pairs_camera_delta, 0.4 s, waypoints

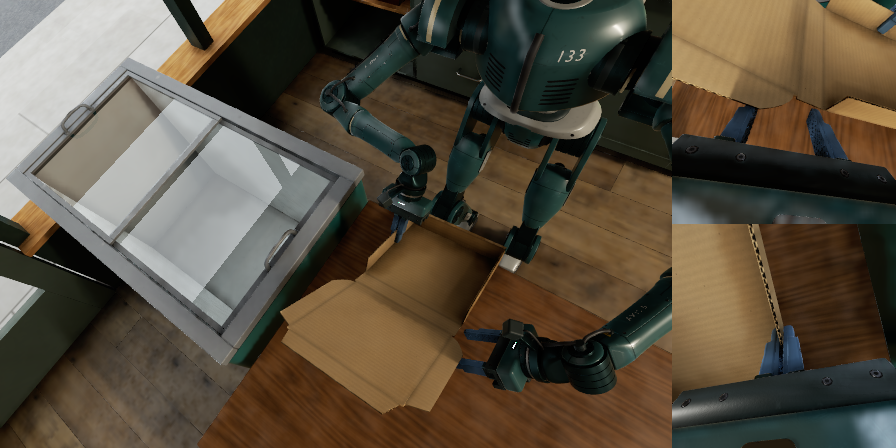R 148 30 980, -14 80 58, -80 -43 41, 2. L 240 233 746, -63 11 77, 60 -55 57, 60. Base. Camera 1800, -20 -42 -88

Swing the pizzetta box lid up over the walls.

R: position x=-4 y=+22 z=+19 rotation rx=+13.4 ry=+6.4 rz=-5.8 grip=-2 | L: position x=+1 y=-11 z=-10 rotation rx=-1.4 ry=+5.2 rz=-4.8
